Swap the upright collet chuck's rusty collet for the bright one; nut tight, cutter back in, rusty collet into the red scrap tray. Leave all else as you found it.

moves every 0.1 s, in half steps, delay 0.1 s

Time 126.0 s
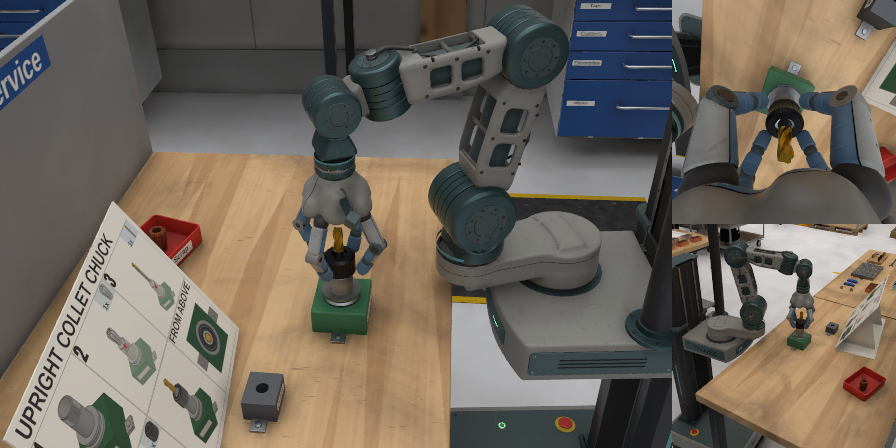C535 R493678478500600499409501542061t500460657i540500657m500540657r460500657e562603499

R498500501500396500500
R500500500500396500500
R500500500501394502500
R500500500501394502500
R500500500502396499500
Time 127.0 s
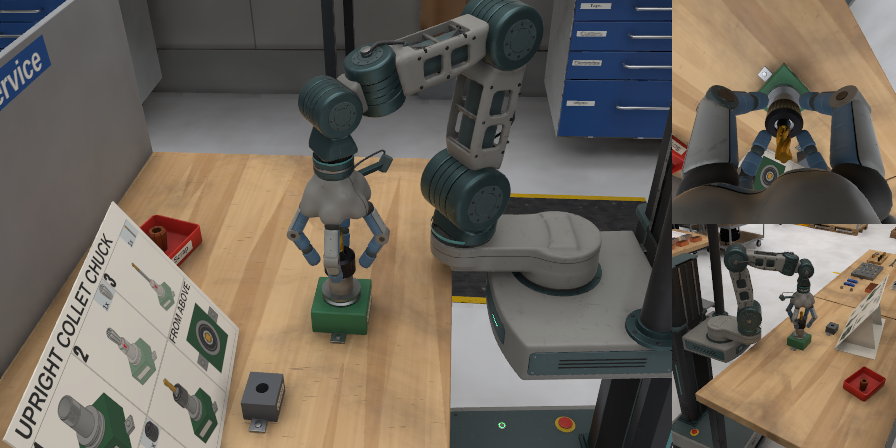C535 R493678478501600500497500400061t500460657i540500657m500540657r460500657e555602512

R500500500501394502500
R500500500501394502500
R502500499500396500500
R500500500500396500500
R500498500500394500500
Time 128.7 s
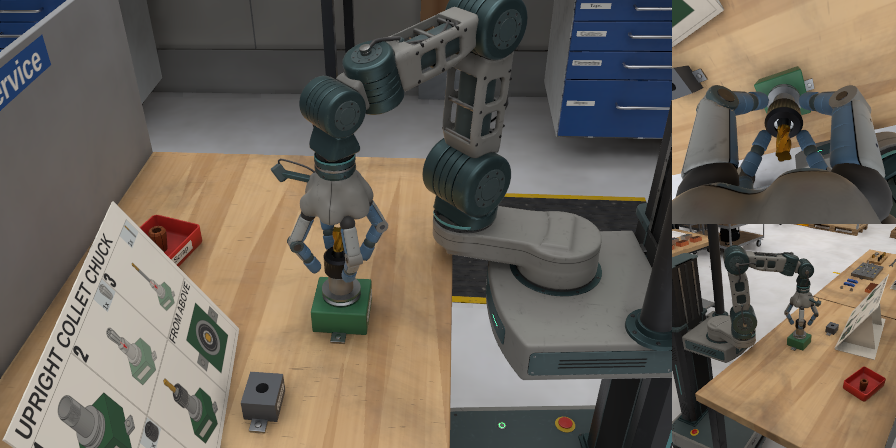C535 R493678478499600500594500534061t500460657i540500657m500540657r460500657e551601520

hold
Rt500504500i496500500m500496500r505500500
hold
Rm500496500
Rt500504500i496500500m500496500r505500500
Rt500504500m500496500r504500500
Ri496500500m500496500r504500500
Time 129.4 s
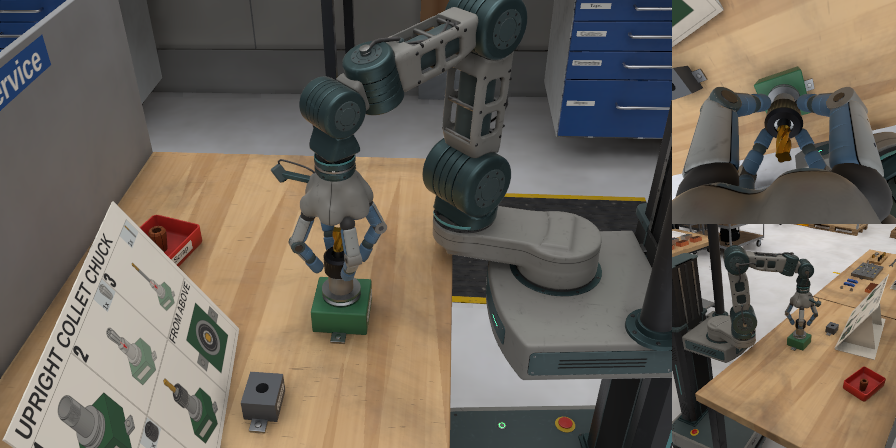C535 R493678478499600500594500534053t500464657i536500657m500536657r465500657e551601520

Rt500504500i496500500m500496500r505500500
Rt500499500m500496500r499500500
Rt500504499i494500498m500493498r507500497
Rt500514494i479500491m500478491r523500490
Rt500524489i466500482m500466482r536500481
Rt500525488i463500479m500463478r539500478
R500498500500524500500
R500498500500568500500
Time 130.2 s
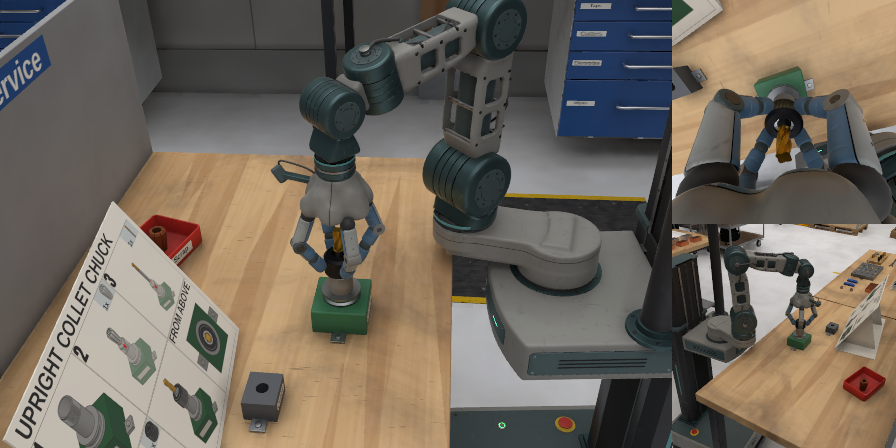C535 R493679478500600500594500534042t500469656i531500656m500531657r469500657e551601520

R500498500500598500500
R500498500500606500500
R500498500500608500500
R500498500500610500500
R501498502500608500500
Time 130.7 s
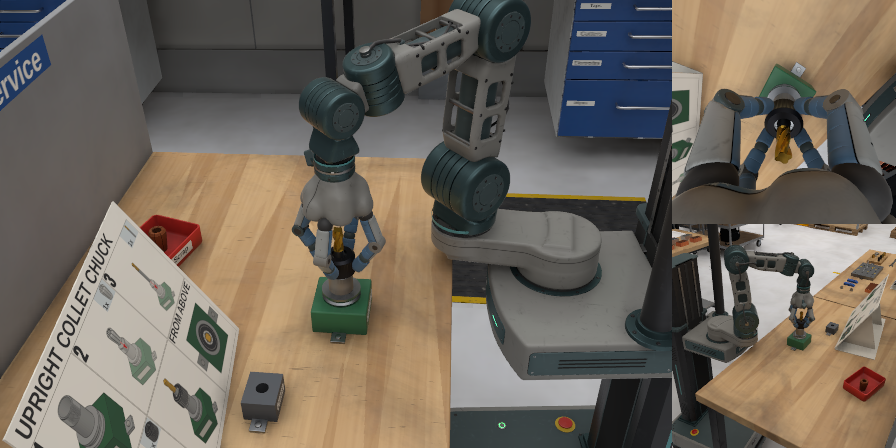C535 R493679478500600501589500454042t500469656i531500656m500530657r470500657e552601517

R501498502500608500500
R501498502500608500500
R501498502499608498500
R501498502497608499500
R501498502500608500500
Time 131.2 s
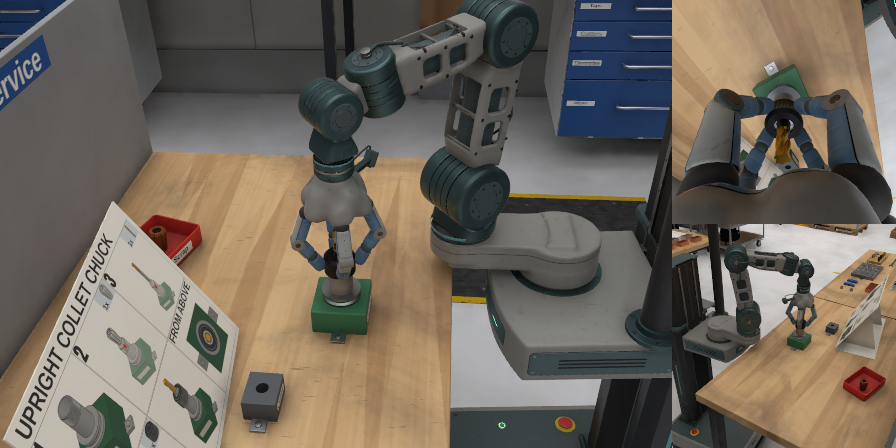C535 R493679478501600501508500400042t500469656i531500656m500531657r469500657e554601513

R500498500500608500500
R500498500500610500500
R501498502500608500500
R501498502498608501500
R501498502498608501500
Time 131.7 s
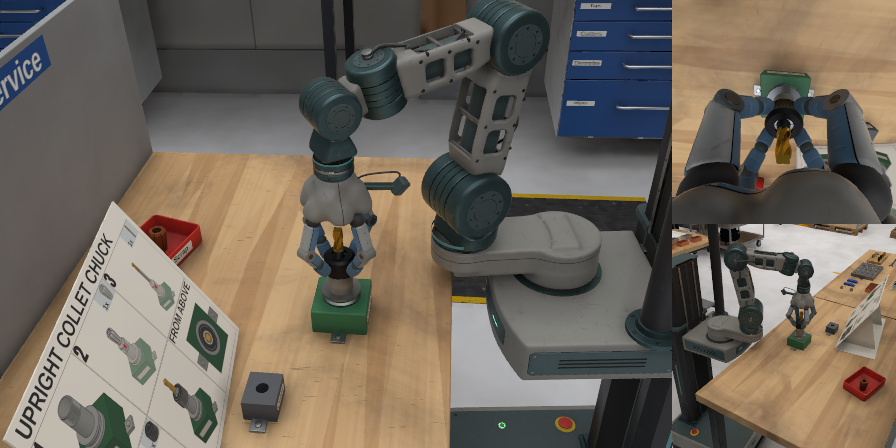C535 R493679478501600500420501440042t500469656i531500656m500531657r470500657e557602508

R500498500498608501500
R500498500499608498500
R500498500500608500500
R500498500500592500500
R502498499499564503500
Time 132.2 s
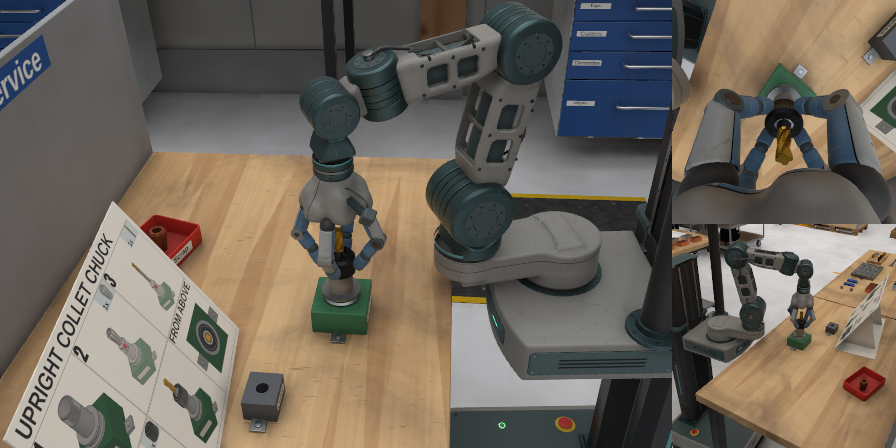C535 R493679478501600500407501536042t500469656i531500656m500530657r470500657e560602500

R500498500498546501500
R500498500500538500500
R500498500500538500500
R500498500501538502500
R500498500501538502500
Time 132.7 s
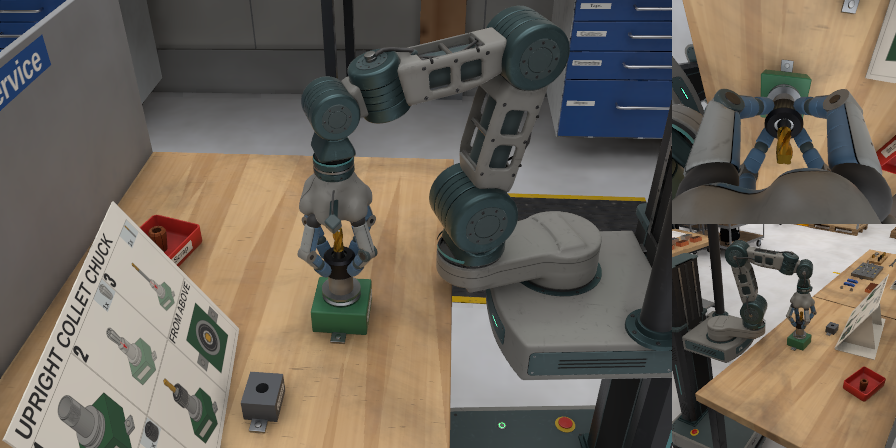C535 R493679478500600500433501574042t500469656i531500656m500530657r470500657e562603497

R500498500498540501500
R500498500498540501500
R500498500500540500500
R500498500500536500500
R500498500500528500500
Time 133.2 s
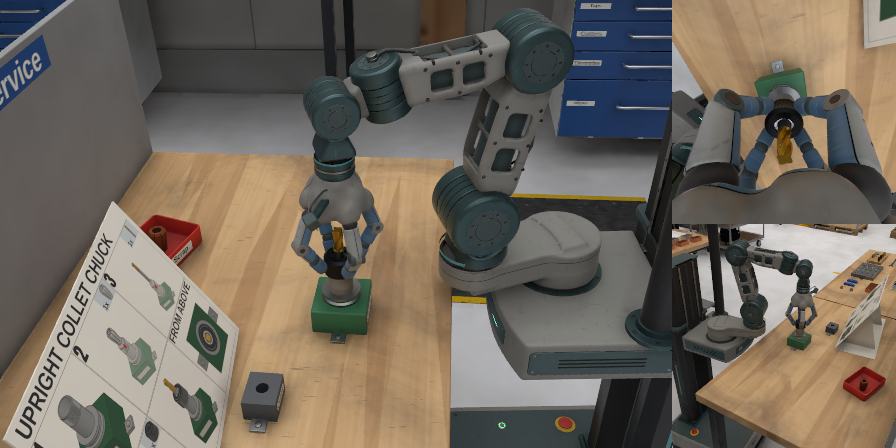C535 R493679478500600499461501592042t500469656i531500656m500531657r470500657e563603494

R500500500500498500500
R500500500500490500500
hold
hold
hold
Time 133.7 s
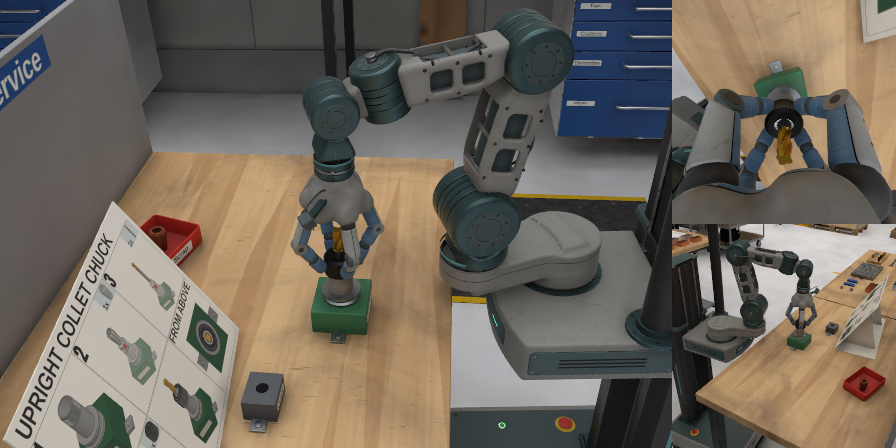C535 R493679478500600500463501593042t500469656i531500656m500530657r470500657e563603494

Rt500519492i470500485m500469484r531500484
Rt500507497i488500495m500488495r512500495
Rt500499500i501500500m500501500r499500500
Rt500497500i503500500m500503500r497500500
Rt500496500i505500500m500505500r495500500
Rt500490500i509500500m500510500r490500500
Rt500491501i509500500m500510500r490500500
Rt500494501m500507500r493500500
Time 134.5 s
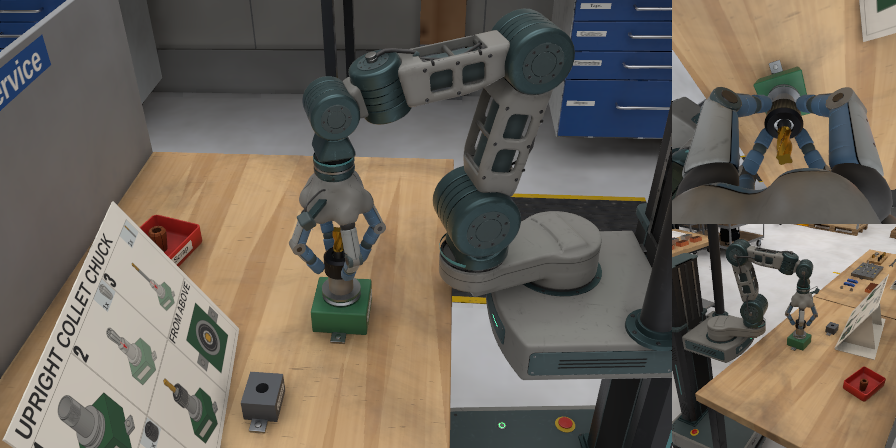C535 R493679478500600500464501593053t500464656i536500657m500536657r464500657e563603494

R500496500i503500501
R500478500
R500454500
R502426499
R501408502
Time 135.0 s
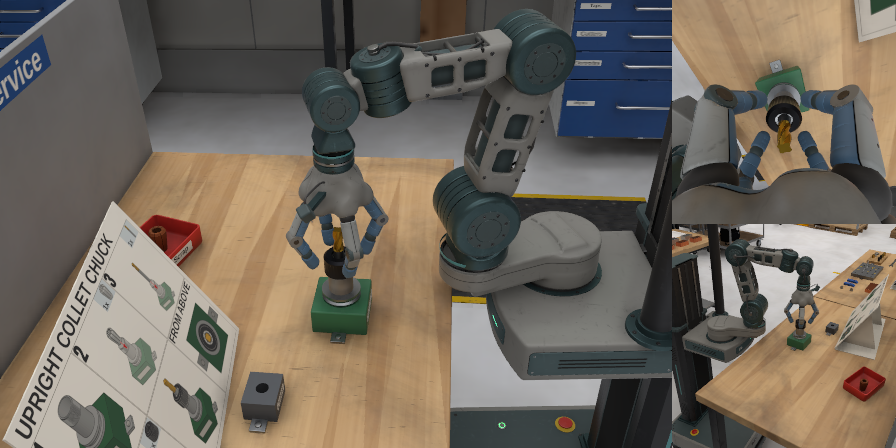C535 R493674478500600499464501593066t500457657i543500658m500543657r457500657e563603494

R502404518502500499500
R504414539
R509442568
R511470591
R513484603
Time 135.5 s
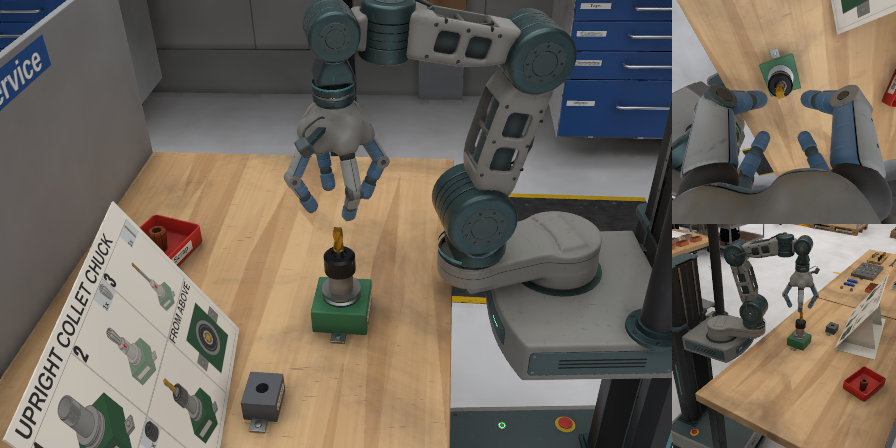C535 R494652485500600500464500593066t500458657i543500658m500543657r457500657e564603495

R512488601
R509492583
R506494561
R504496534
hold
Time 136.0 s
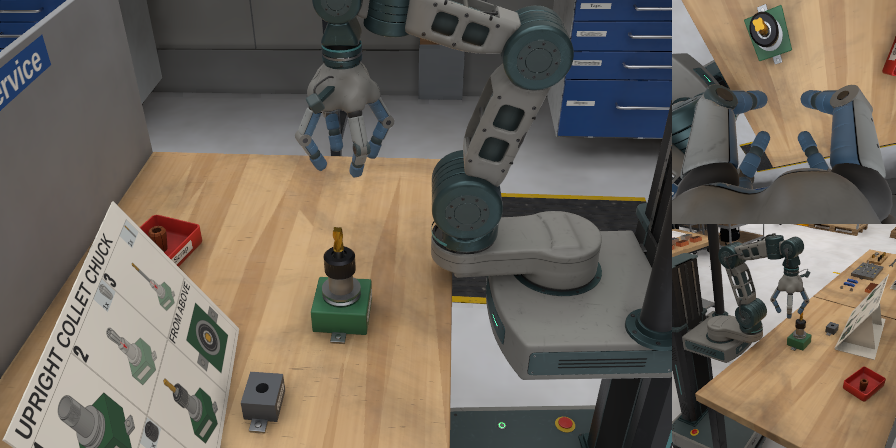C535 R497649508500600499464500593066t500458657i543500658m500543657r457500657e566604500

hold
hold
hold
hold
hold
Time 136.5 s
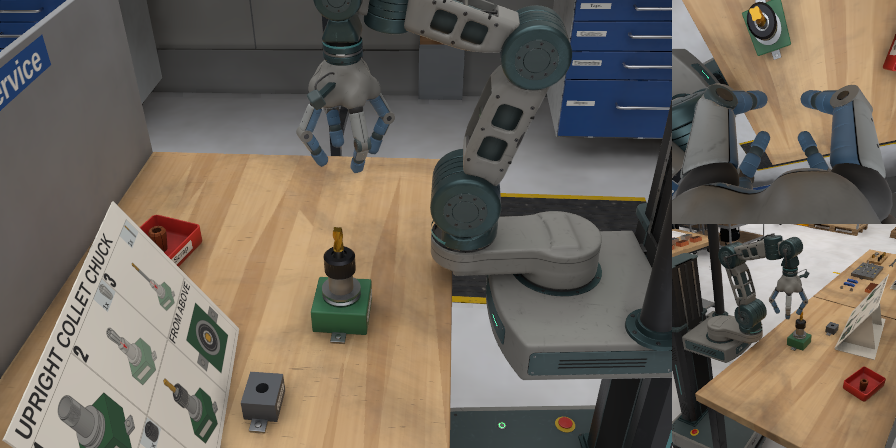C535 R497648510500600500464500593066t500458657i543500658m500543657r457500657e566604500

hold
hold
hold
hold
hold
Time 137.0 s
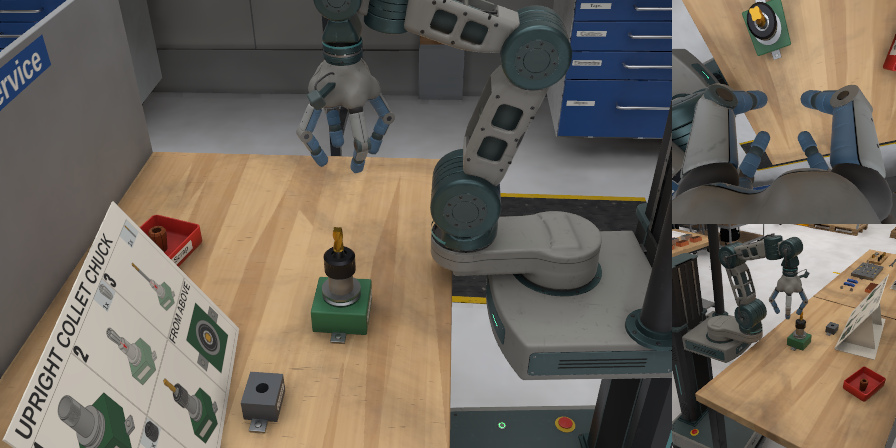C535 R497648510500600500464500593066t500458657i543500658m500543657r457500657e566604500

hold
hold
hold
hold
hold
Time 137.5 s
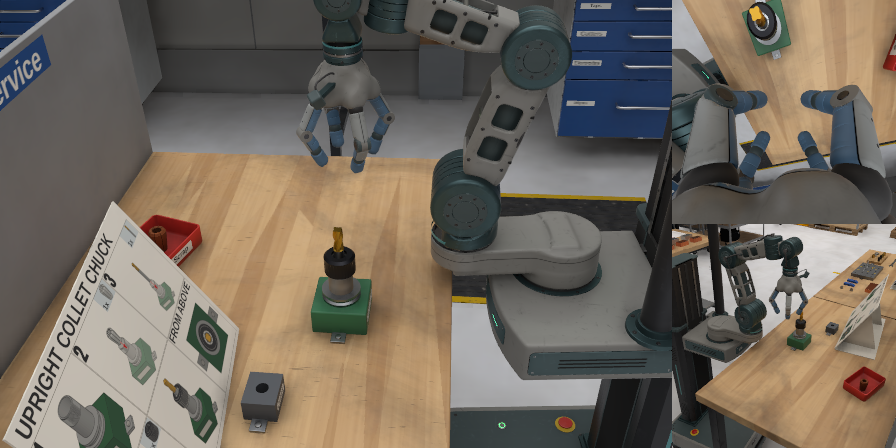C535 R497648510500600500464500593066t500458657i543500658m500543657r457500657e566604500

done
